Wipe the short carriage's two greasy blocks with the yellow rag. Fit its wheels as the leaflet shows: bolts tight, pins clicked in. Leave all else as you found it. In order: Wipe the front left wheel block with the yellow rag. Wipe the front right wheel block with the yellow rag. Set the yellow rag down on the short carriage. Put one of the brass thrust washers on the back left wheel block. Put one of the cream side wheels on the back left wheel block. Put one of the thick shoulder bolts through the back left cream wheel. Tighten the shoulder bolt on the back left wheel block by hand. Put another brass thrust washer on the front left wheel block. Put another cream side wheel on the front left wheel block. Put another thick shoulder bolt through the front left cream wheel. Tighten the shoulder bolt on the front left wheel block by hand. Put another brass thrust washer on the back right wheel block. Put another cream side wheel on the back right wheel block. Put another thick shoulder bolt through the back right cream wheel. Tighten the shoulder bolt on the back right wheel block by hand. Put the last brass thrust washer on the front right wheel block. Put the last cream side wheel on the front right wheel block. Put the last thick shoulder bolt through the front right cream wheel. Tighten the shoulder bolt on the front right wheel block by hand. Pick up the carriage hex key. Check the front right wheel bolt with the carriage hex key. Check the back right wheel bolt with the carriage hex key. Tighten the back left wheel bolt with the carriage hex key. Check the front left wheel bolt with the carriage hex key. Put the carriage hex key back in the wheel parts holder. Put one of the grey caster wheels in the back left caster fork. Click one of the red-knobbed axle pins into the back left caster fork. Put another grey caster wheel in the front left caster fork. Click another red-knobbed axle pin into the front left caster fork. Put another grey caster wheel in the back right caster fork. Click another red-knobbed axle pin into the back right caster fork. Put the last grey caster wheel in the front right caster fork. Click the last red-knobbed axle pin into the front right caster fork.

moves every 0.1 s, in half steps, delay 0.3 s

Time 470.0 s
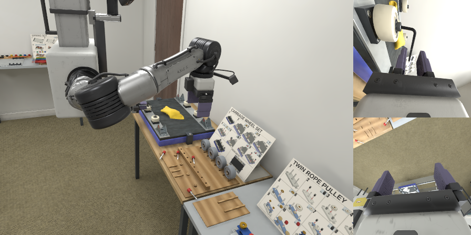C528 R525582431500600500524500403094e465558380 L458695673593500536504400492026e355643636

L523502508
L515502507
hold
hold
hold
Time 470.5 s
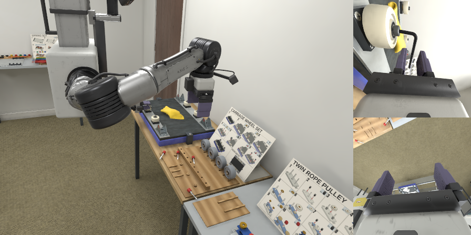C528 R525582431500600500524500403094e465558380 L465695675593502538506401492026e359646636

hold
L500500500500498500474
hold
L500500498500500500500
hold
hold
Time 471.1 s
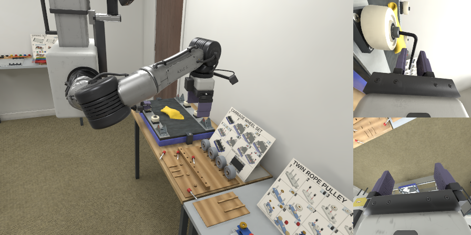C528 R525582431500600500524500403094e465558380 L465695675592502538506401492026e360646636

hold
hold
hold
hold
hold
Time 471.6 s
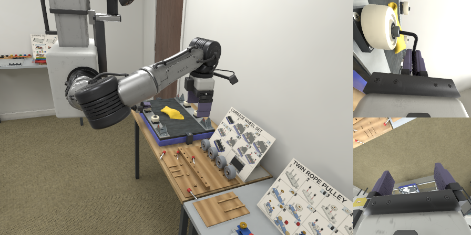C528 R525582431500600500524500403094e465558380 L465695675592503538506401492006e360647636

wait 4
L500496502
L500492502
L502486500
L503476492494502499500
L506472479480506498500
L514472456458510498500
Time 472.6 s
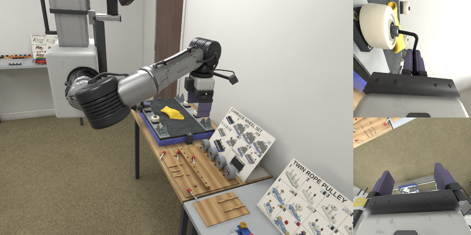C528 R525582431500600500524500403094e465558380 L465694675592502538506400492005e359646636

L524476433438516497500
L531480418421518498500
L532484412415518499500e504472525
L533486408414516501500
L531488406414514505500
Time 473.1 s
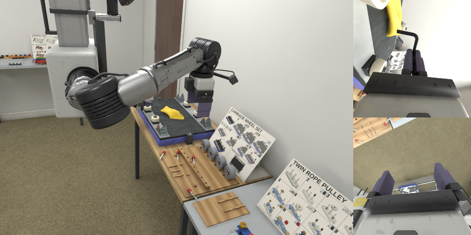C528 R525582431500600500524500403094e465558380 L469687664595513527505404528005e356641638

L533490406413512509500e524488523
L533496406414510513500e531496520
L533502404418506516500e546490529
L531506404419504520500e557484535
L533508406422500525500e572480539
